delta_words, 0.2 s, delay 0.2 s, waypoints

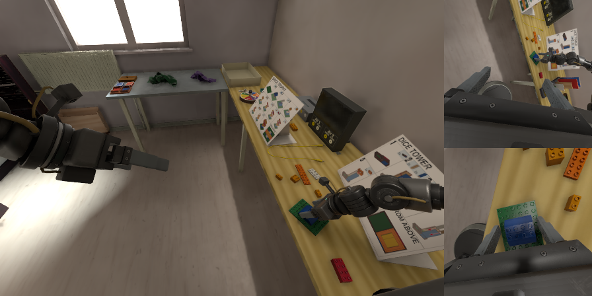R 355 654 350, -25 90 36, 81 0 58, 77. L -156 249 226, 54 74 40, 84 -41 -37, 110. Base. Camera 698, 0 67 74, 100 0 0

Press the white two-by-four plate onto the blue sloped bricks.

R right 25 up 55 away 42 tipaway 0 L right 0 B500500500
